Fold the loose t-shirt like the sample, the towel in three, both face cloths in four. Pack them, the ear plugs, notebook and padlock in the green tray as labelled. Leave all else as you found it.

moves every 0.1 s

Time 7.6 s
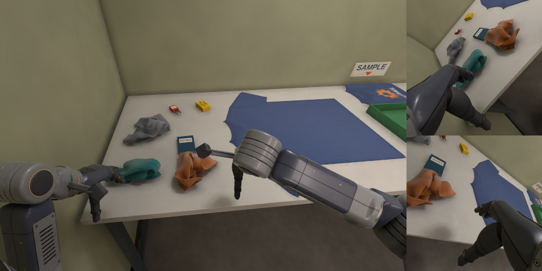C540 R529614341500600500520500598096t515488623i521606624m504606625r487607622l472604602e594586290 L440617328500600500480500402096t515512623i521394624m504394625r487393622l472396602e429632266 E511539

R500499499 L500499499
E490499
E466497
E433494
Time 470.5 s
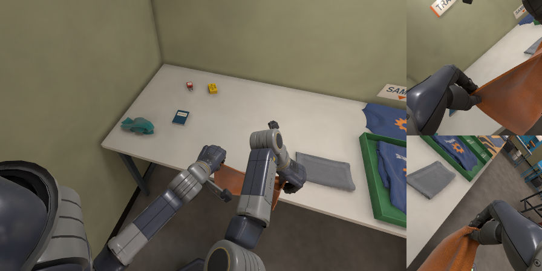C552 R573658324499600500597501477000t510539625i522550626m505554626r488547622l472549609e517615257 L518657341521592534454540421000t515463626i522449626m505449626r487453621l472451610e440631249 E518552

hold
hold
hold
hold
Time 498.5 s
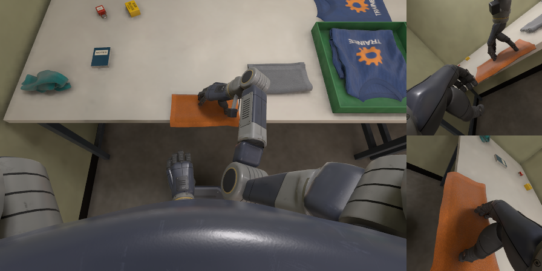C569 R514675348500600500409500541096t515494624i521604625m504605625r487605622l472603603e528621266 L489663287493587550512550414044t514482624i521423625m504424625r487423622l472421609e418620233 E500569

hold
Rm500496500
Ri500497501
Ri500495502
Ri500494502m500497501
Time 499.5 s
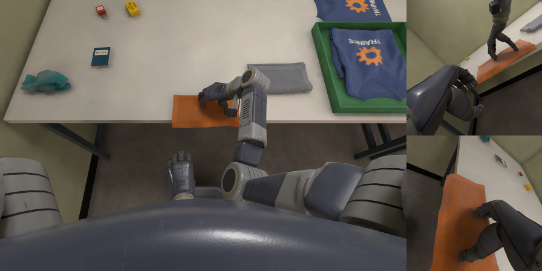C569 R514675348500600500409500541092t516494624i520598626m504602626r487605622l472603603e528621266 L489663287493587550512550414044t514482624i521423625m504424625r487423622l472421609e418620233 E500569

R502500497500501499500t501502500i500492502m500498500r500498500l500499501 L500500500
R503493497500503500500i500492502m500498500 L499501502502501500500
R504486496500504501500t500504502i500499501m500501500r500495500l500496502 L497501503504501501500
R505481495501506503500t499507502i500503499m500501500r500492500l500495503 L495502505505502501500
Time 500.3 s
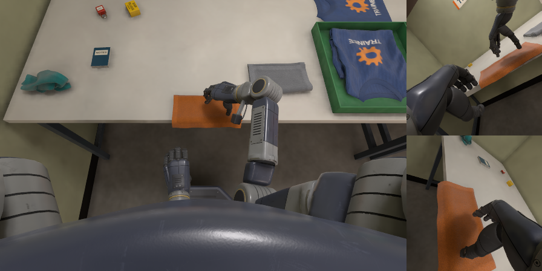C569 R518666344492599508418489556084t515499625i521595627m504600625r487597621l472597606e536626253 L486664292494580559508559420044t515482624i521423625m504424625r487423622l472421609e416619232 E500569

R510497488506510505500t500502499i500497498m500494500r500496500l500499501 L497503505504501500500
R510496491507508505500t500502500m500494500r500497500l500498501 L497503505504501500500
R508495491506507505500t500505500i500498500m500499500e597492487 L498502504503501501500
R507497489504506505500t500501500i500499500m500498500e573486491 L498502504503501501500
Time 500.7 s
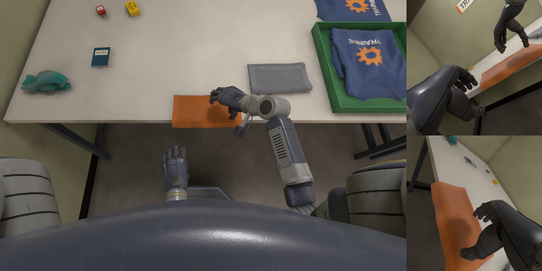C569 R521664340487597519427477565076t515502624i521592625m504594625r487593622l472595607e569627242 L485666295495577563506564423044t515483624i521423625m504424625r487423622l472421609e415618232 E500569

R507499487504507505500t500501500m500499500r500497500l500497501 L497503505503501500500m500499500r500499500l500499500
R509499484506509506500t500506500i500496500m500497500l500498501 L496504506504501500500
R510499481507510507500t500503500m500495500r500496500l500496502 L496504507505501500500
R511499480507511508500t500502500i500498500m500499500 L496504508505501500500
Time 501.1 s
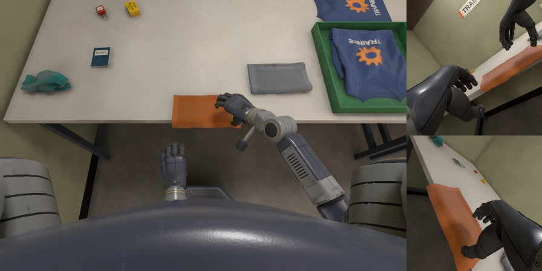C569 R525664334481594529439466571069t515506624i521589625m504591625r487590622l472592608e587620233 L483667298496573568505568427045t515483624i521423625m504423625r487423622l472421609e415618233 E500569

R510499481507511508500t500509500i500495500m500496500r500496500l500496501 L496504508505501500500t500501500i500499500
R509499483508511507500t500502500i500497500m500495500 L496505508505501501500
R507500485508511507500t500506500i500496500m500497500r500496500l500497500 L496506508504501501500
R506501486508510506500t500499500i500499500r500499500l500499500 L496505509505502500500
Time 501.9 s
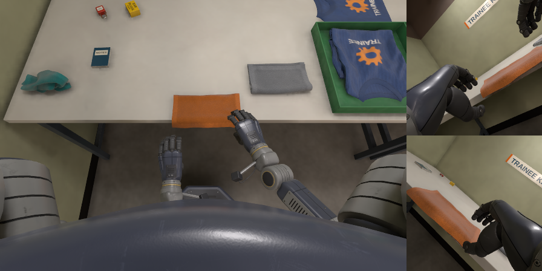C569 R531665322478577560471436571052t516515624i521581625m504584625r487583622l473584609e588611213 L480672307498562578502578438046t515484624i521423625m504423625r487422622l472421609e417620235 E500569

R504515490511509504500t500506499i500496500m500498500r500497500l500498500 L496508511505501500500e505504507
R503518491511509503500t499500500i500499500m500497500r500498500 L497509511505501500500e506504508
R503520491512510503500t500505500i500497500m500498500r500497500l500498500 L497509512505502500500
R502521492512510504500t500498500i500499500r500499500l500500499 L496509512505501500500
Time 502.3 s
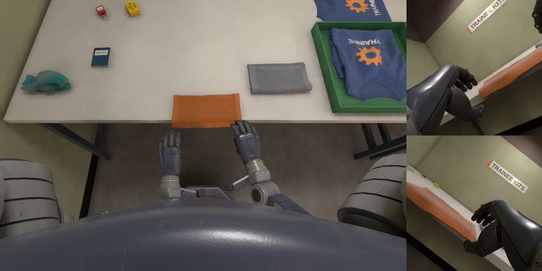C569 R533672318485564575484423562048t515517624i521579625m504581625r487580622l473582609e584615215 L479676313500556583500583444046t515484624i521423625m504423625r487422622l472421609e420622237 E500569

R501520493511508503500t500501500m500499500r500498500l500498500 L496509511504501500500
R501516495509506502500t500505500i500497500m500498500 L498507509503501500500
R501511496506505502500t500499500i500499500m500496500 L499505506502501501500
R501505498
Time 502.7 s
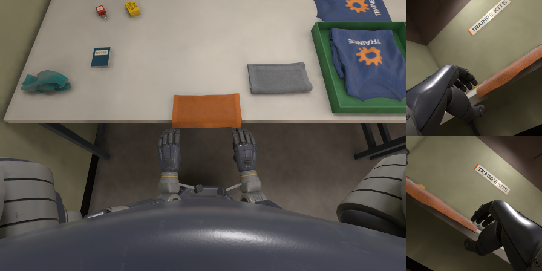C569 R534679316490552585494415552043t515520624i521576625m504579625r488578622l472580609e577620220 L478679317501552585499585448046t515484624i521423625m504423625r487422622l472421609e424623239 E500569

L500500500501500500500
R500500500
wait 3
L499500500
hold
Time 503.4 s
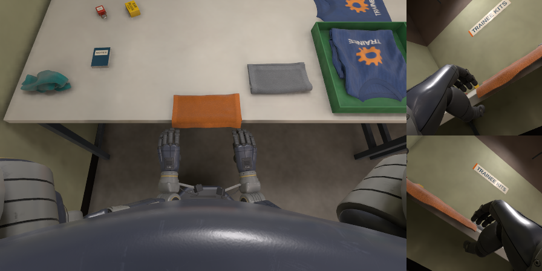C569 R534680316491552585494415552046t515516624i521577625m504577625r488578622l472580609e576620221 L478679317501551586499586449046t515484624i521423625m504423625r487422622l472421609e424623239 E500569

hold
R499499504i500501500m500501500l500501500 L500500503l500499500
R499499509t500499500i500502500r500501500 L500500508t500501500i500499500m500499500r500499500l500498500
R500499514 L501500513
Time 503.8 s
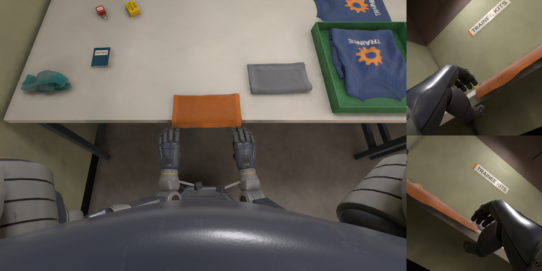C569 R534679319491552585494415552047t515516624i521578625m504578625r488578622l472580609e576621222 L478679320501551586499586449047t515484624i521422625m504422625r487422622l472419609e425624239 E500569

R501500517t500498500m500502500r500502500l500501500 L501501516t500502500i500498500m500498500r500498500
R501499519501500500500r500501500 L501501518
R501499519t500498500i500501500r500501500l500502500 L501500518t500502500r500498500l500499500
R500499519r500501500 L501500518
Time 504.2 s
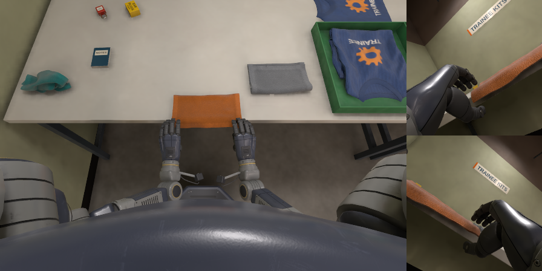C569 R534679328491552585494414551050t515514624i521579625m504580625r487580622l472582609e573623225 L478679328501551586499586449050t515486624i521421625m504421625r487420622l472418609e428625239 E500569

R500499518i500502500m500501500 L502500517i500499500m500499500l500499500
R500499515r500501500 L501500513l500499500
R500499510i500501500 L500500509
R500499505 L500499504
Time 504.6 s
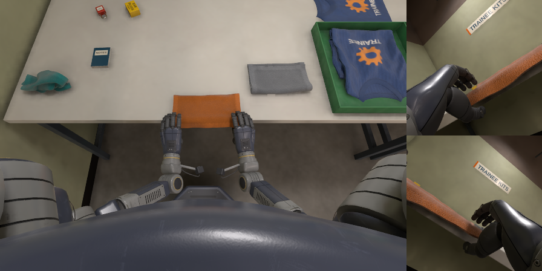C569 R534679334491552585494414551052t515514624i521580625m504580625r487581622l472582609e571624228 L479680334501551586499586449052t515486624i521420625m504420625r487420622l472417609e431626240 E500569

L500499501
hold
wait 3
R500497499 L500497499
R500494499t500501500r500499500l500499500 L500494499t500498500i499501500m500501500r501501500l500501500
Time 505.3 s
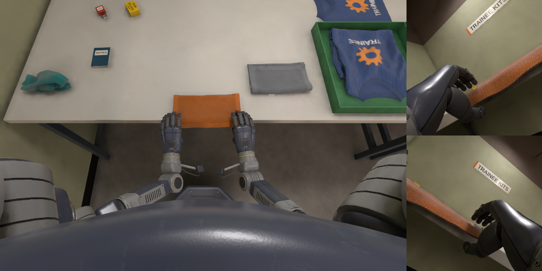C569 R534679334491552585494414551052t515514624i521580625m504580625r487581622l472582609e571624228 L479679334501551586499586449052t515486624i521420625m504420625r487420622l472417609e431626240 E500569

R500492498500500501500i500499500m500499500 L500492498t500499500
R501491498m499500500 L500490498r500501500l500501500e491497500
R501490499t500505500i500497500m500499500r500499500 L500489499i500501500
R500490499t500501500i500498500m500498500r500499500l500499500e507498497 L500490499t500499500r500503500l500503500
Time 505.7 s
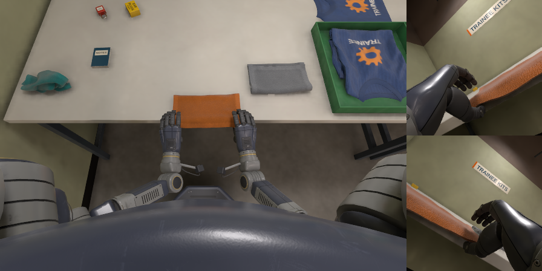C569 R534675334490552585495414551050t515515624i521579625m504580625r487580622l472582609e572623226 L479675334501551586499586449050t515486624i521421625m504421625r487420622l472418609e428625240 E500569

R500491498t500505500i500498500r500494500l500495500 L500490499t500495500i500502500m500502500r500506500l500506500
R500491499t500499500i501500500m499500500r500498500l500498500 L501490499t500498500r500501500l500501500
R500492499t500499500i500499500m500499500 L500491499t500495500i500503500r500504500l500504500
R500492499t500499500i500500501m501500500r500499500l500499500 L500492500t500501500i501500500r500499500l501500500
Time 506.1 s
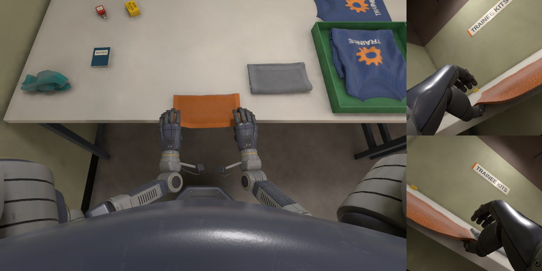C569 R534671333490552585494414551047t515517624i521578625m504579625r487577622l472579609e575622224 L479671333501551586499586449045t515482624i521423625m504422625r487424622l472422609e426624238 E500569

R500492501t500505500i500498500m500499500r500496500l500496500 L500493502t500496500i500502500m500502500r500504500l500504500
R500493503t500502500i500498500m500497500r500499500l500499500 L500493504500500499500t500501500i500499500m501500500r500499500l500499500
R501495504t500505499i500496499m500498500r500496500l500496500 L500494504t500496500i500502500m500501500r500503500l500503500
R500496503t500499500i500499500m500498500r500502500l500502500 L500496504t500501500i500501500m500501500r500498500l500498500
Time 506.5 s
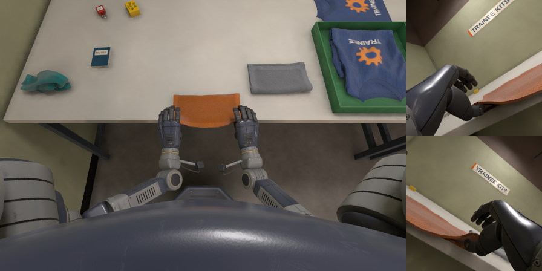C569 R534668335490552585494414551041t515520624i521575625m504576625r487574622l472576610e575622223 L479668335501552586500586448042t515481624i521424625m504423625r487426622l472424609e425624238 E500569

Ll500498500
R500499500
hold
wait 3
R500501498t500503500i500498500r500494500l500494500 L500501499t500498500i500501500m500501500r500505500l500505500
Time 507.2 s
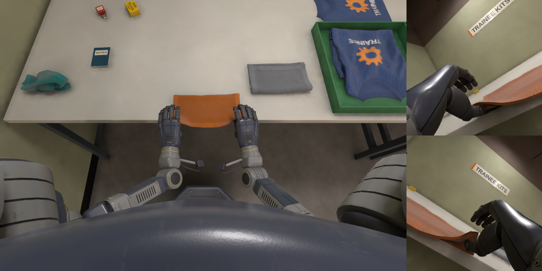C569 R534668335490552585494414551042t515519624i521575626m504575625r487576622l472578609e575622223 L479668336501551586500586449042t515482624i521425625m504424625r487424622l472422609e426624238 E500569

R500502498t501510498i500494499m500498499 L500502498t501490499i500504500m500503500
R500502498t500505500i500495500m500495500l500496500 L500502498t500495500i500504500m500505500r500505500
R499502498t500503500i500495500r500495500l500496500 L500501498t500497500i500504500m500505500r500505500l500505500
R499502498t500501501i500496500m500496500 L500501498500500501500t499498500i500504500m500505500
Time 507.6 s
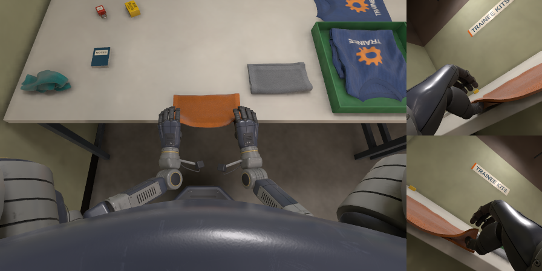C569 R534669335490552585494414551031t515525624i521570625m504571625r487569622l472572610e575622224 L479669335501551586500586449032t516476624i521429625m504429625r487431622l472428609e426624238 E500569

R500502499i500495500m500496500r500494500l500495500 L500502498i500504500m500505500r500505500l500505500
R500502498t500503500i500495500m500496500l500496500 L500503498t500497500i500504500m500505500r500504500l500504500
R500502498t500504500i500496500m500496500r500495500l501494500 L500502498t500497500i500504500m500505500r500505500l500506500
R500502498i500495500m500496500 L500502498t500497500i500504500m500505500r500504500
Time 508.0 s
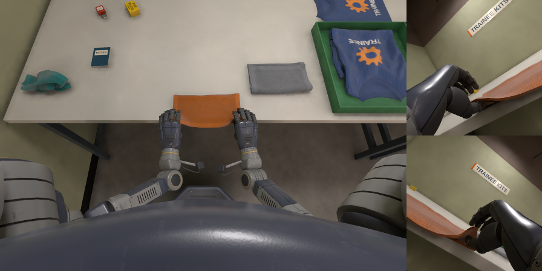C569 R534670334490552585494414551023t515528624i521564625m504567625r487563622l472566610e574622224 L479670335501552586499586448023t515473624i521434625m504435625r487436622l472435609e426624238 E500569

R500502498t500504500i500495500m500496500r500495500l500494500 L500502498t500493500i500504500m500505500r500505500l500506500
R500502498t499504500i500495500m500496500 L500502498t500497500i500504500m500505500r500504500
R500501498t499504500i500495500m500496500r500494500l500494500 L500502498t500497500i500504500m500505500r500505500l501506500
R499502498t500504500i500495500m500496500r500494500l500494500 L500502498t500497500i500504500m500505500r500505500l501506500
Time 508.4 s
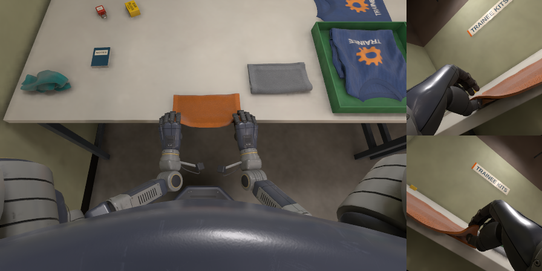C569 R534671334490551585495414551012t515532624i521558625m504561625r487558622l472559610e574622224 L479671334501552586499586448013t515468624i521439625m504442625r487442622l472441610e426624238 E500569

Rt500504500i500495500m500496500r500494500l500494500 L500502498t500496500i500505500m500505500r500505500l500506500
R500501499t500504500i500495500m500495500r500494500l500494500 Lt500496500i500505500m500505500r500506500l500506500
Rt500504500i500494499m500495500r500494500l500494499 Lt500496500i500505500m500506500r500506500l500506500
Rt500505500i500494499m500495500r500495499 Lt500496500i500505500m500506500r500506500
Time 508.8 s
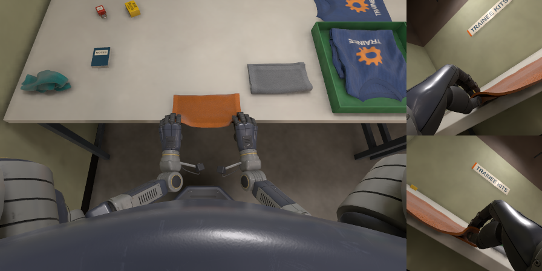C569 R534672333490551585495414551003t515536625i521552626m504556625r487550622l472551610e574622224 L479672334501552586499586448003t515464624i521445626m504448626r487449622l472449610e427624238 E500569

Rt500506500i500494499m500495500 Lt500495500i500505500m500506499
Rt500507499m500495500 Lt500494500i500506499
Rt500503499i499497499m500495500 Lt500493499i500507498
Rt500505499 Lt501487496i499508497m501506497
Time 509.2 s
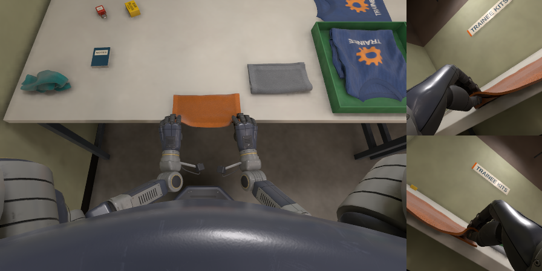C569 R534672333490551585494414551000t515536626i522552626m504551626r487547621l472549609e574622224 L479672334501552586499586448000t515464626i521447626m503450627r487453622l472451610e427624238 E500569

Rt501516495i499491497m500497498 Lt502476491i498514495m501509496
Rt503527489i499486494m500495496 Lt503468485i498519492m501511494
Rt504534485i498481492m501493495
Lt504467485
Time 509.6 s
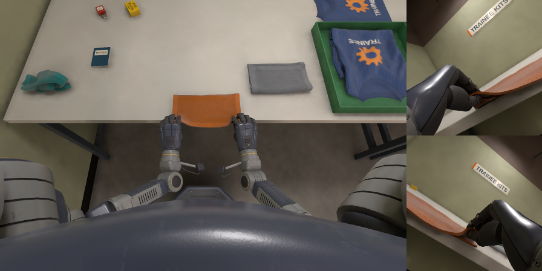C569 R534672333490551585494414551000t516539625i523551626m504550625r487547621l472549609e574622224 L479672334501552586499586448000t515463625i520448626m502452626r487453622l472451610e427624238 E500569

hold
hold
R501496502499501499500 L500496501498499500500
R501491505496502499500 L500491504496499500500
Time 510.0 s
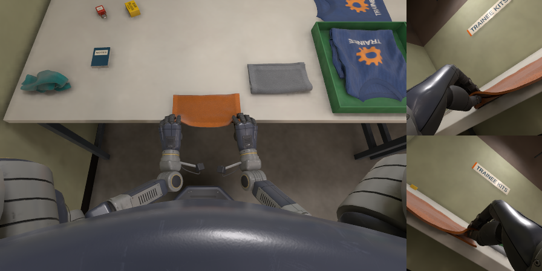C569 R534671334491552585494415552000t515540625i521551626m504550625r487547621l472549609e574622224 L479671334500553585500585447000t515463625i520448626m502452626r487453622l472451610e426624238 E500569

R501487508494502500500 L500487507494499500500
R501484511493502499500 L500484509492498500500
R501484512492503499500 L500484511491497500500
R500485513491503499500 L500485512492497499500
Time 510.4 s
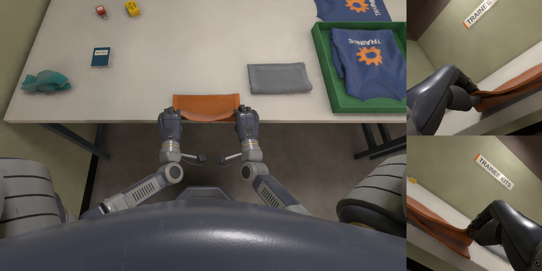C569 R535665338495561579496421561000t515540625i521551626m504550625r487547621l472549609e572622221 L479665338498562578501578438000t515463625i520448626m502452626r487453622l472451610e425623235 E500569

R500485514491503499500 L501485513492498499500e503500499
R500486514492502499500 L500486514492499500500
R500487515493501500500 L500487515493500500500
R500488516493500500500 L499488516493500500500
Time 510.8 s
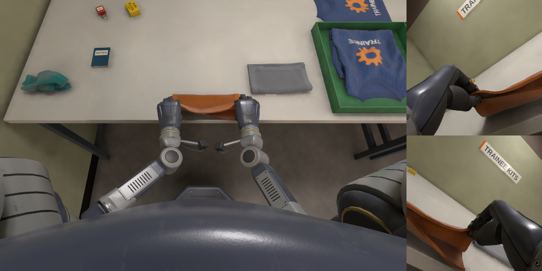C569 R535660345498571570497430571000t515540625i521552626m504551625r487547621l472549609e564623220 L479660344497571570503570429000t515463625i520448626m502452626r487453622l472451610e428624235 E500569

R500490513494500500500e479504504 L500490513494500500500
R500492510496500499500e484503505 L500492510496500499500
R500494508496500499500e486503506 L500494509497500499500
R500493509497500500500e490503508 L500494509496500500500
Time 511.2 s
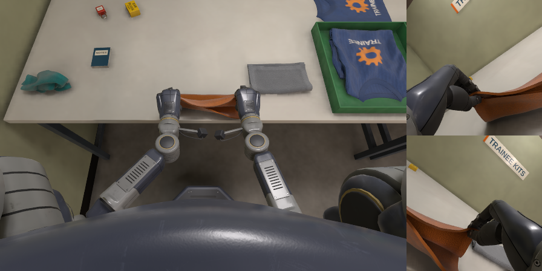C569 R535657350498576565497435576000t515540625i521552626m504551625r487547621l472549609e556624222 L479657350497576565503565424000t514463625i520448626m502452626r487453622l472451610e432625235 E500569

R500494510496500500500e499504511 L500495510496500500500
R501495511495500499500e507505515 L501495511495500500500
R500497512495499499500 L500496512495500500500
R499498515495499500500 L500496515495500500500
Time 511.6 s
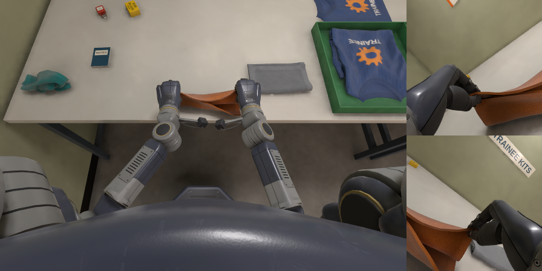C569 R535655355498580560496440580000t515540625i521552626m504551625r487547621l472549609e558626228 L479655355497581559503559419000t514463625i520448626m502452626r487453622l472451610e437627238 E500569

R499498517494500500500 L500496517495500500500
R499497518494500500500 L500497518495500499500
R500497518495500499500 L499498518495500499500
R500498519495500499500 L499498519495500500500
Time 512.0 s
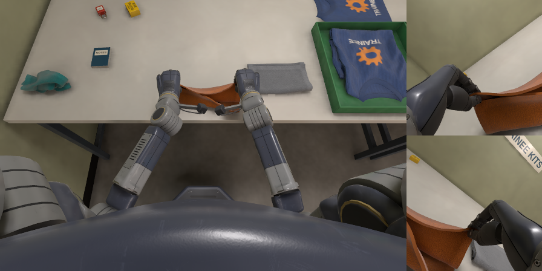C569 R535654363498585553496447585000t515541625i521552626m504551625r487547621l472549609e557628238 L479655363498585552504552415000t514463625i520448626m502452626r487453622l472451610e446629243 E500569

R500498518495500500500 L501498518496500500500
R500498514496500500500 L500498515497500500500
R500499510 L500498510497500500500
R500499504499500500500 L499499504
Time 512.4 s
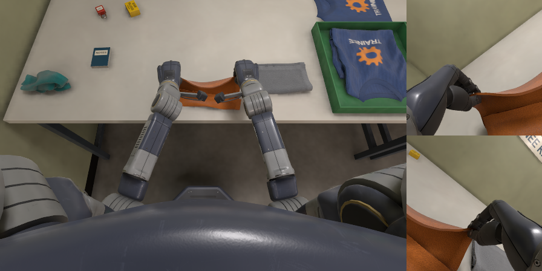C569 R535654370498588548496452588000t515541625i521552626m504551625r487547621l472549609e555629246 L479654369498588547504547412000t514463625i520448626m502452626r487453622l472451610e454629248 E500569

hold
hold
hold
hold
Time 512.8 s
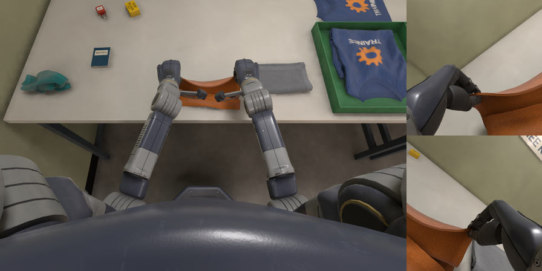C569 R535654370498588547496453588000t515541625i521552626m504551625r487547621l472549609e555629247 L479654370498588547504547412000t514463625i520448626m502452626r487453622l472451610e454629249 E500569

hold
hold
R500495499501500500500 L500495499501500500500
R500489498502501500500 L500489498502500500500
R500484497503501500500 L500484497503500500500
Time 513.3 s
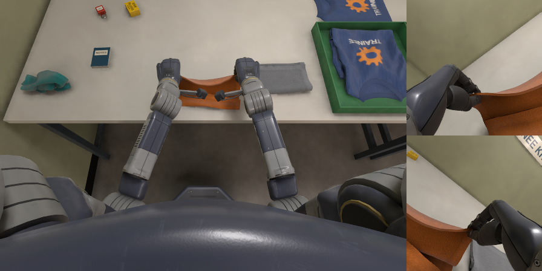C569 R535651370498587549496451587000t515541625i521552626m504551625r487547621l472549609e555629246 L479651369498587548504549413000t514463625i520448626m502452626r487453622l472451610e454629249 E500569

R500481496504500500500 L499481496504500501500
R500479496504500500500 L499479495504500501500
R500479495504501500500 L500478495504500500500
R500479494504501500500 L500479495504500500500
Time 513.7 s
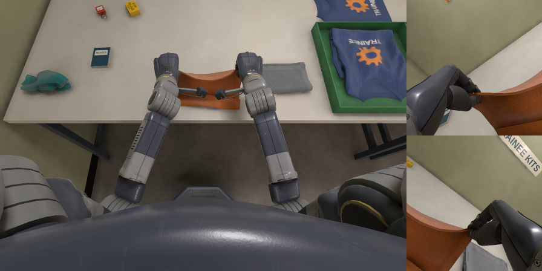C569 R535642368499584554497446584000t515541625i521552626m504551625r487547621l472549609e556629244 L479642368498584554504554416000t514463625i520448626m502452626r487453622l472451610e452629247 E500569

R500479494504500500500 L499480494504500500500
R500480493504500501500 L499480493505500500500
R500481493504501501500 L500480493505500500500
R500481492504501500500 L500480493504500501500
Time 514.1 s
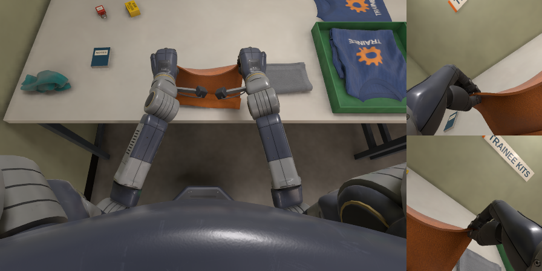C569 R535633366499580559498441580000t515541625i521552626m504551625r487547621l472549609e556629242 L479633366497580559504560420000t514463625i520448626m502452626r487453622l472451610e449629245 E500569

R500480492504500500500 L500480493504500501500
R500481492504500500500 L500481492504500500500
R500481492503501500500 L500482491503500500500
R500481490503501500500 L500482491502501500500
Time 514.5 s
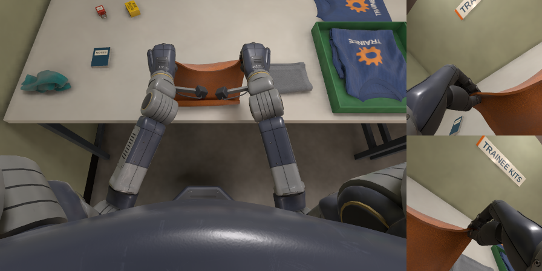C569 R535625363499577563499437577000t515541625i521552626m504551625r487547621l472549609e557628240 L479625363497577563503563423000t514463625i520448626m502452626r487453622l472451610e447629244 E500569

R500482489503500500500 L500482490503501500500
R499482488503500500500 L500482488503500500500
R499482487503500500500 L500482487503500500500
R500483487503500500500 L500482487503501500500
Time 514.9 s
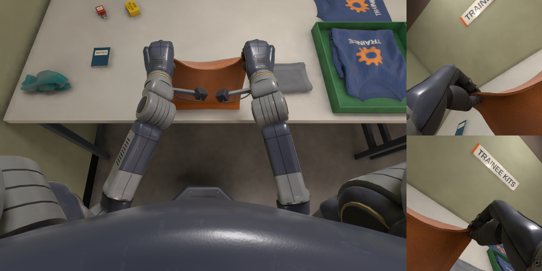C569 R535617358499574567499433574000t515540625i521552626m504551625r487547621l472549609e558628236 L479617358498574567502567426000t515462625i520448626m502452626r487453622l472451610e445628242 E500569

R500483486503501500500 L500483487503501500500
R500483485503501500500 L500484486503500500500
R500484485503500500500 L500484485503500500500
R500488488502500500500 L500487487
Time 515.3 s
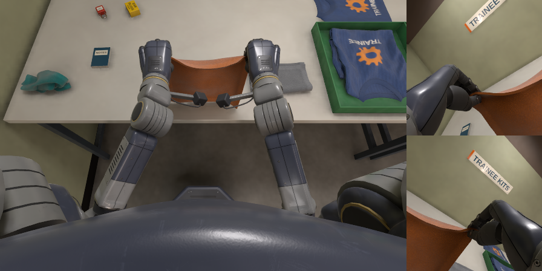C569 R535610352500571570499430571000t515540625i521552626m504551625r487547621l472549609e560627232 L479610352498572570502570429000t515462625i520448626m502452626r487453622l472451610e441628240 E500569

R500491491 L501491491502500500500
R500495495501500500500 L500495495
hold
hold
